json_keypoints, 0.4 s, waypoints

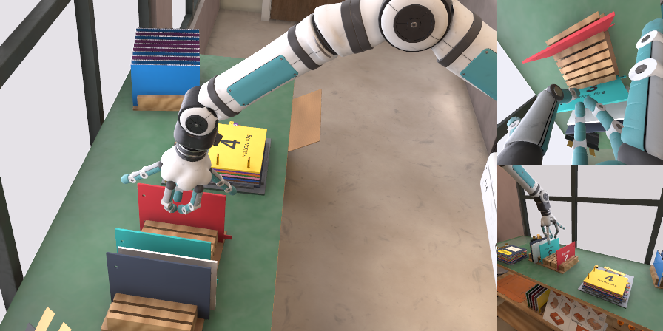R 743 -42 203, 20 -9 -98, -25 96 -14, 12, tips 0 -14 146, 113 -36 129, 8 11 147, -8 12 147, -109 -36 132. Base. Camera 462 920 1076, 11 -78 -61, -98 -19 6
{"arm": {"points": [718.5, -30.8, 319.6, 746.7, -57.0, 204.8, 738.6, -26.2, 200.3], "thumb": [0.0, -14.0, 146.4], "index": [112.9, -36.2, 129.3], "middle": [8.4, 11.2, 146.7], "ring": [-8.3, 11.5, 146.8], "little": [-109.5, -36.0, 132.2]}, "base": [0.0, 0.0, 0.000]}

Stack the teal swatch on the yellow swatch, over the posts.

{"arm": {"points": [755.3, 13.9, 300.2, 757.1, -2.5, 180.3, 755.6, 29.5, 180.2], "thumb": [0.0, -14.1, 146.4], "index": [112.9, -36.1, 129.5], "middle": [9.0, 11.5, 146.7], "ring": [-9.1, 11.7, 146.8], "little": [-113.5, -37.0, 128.2]}, "base": [0.0, -0.2, 0.000]}
